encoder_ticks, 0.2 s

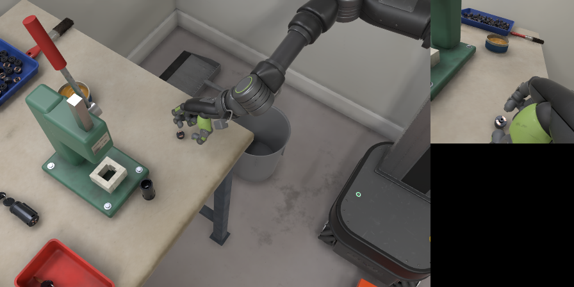R joints 110 92 57 89 45 63 -58, 461 -570 39, 45 -6 -89, -16 -99 -2, 19, tips 18 26 98, 20 74 98, 6 50 71, -12 46 64, -26 44 58. Torso joints 668. Camera 881 -211 965, -41 -27 -87, -57 82 1
3300,3094,2692,3057,2559,2764,1388,19,18,26,98,20,74,98,6,50,71,-12,46,64,-26,44,58,668

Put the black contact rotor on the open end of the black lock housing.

3286,3062,2675,3011,2571,2735,1401,20,18,26,98,20,74,98,6,50,70,-12,47,64,-26,44,59,668
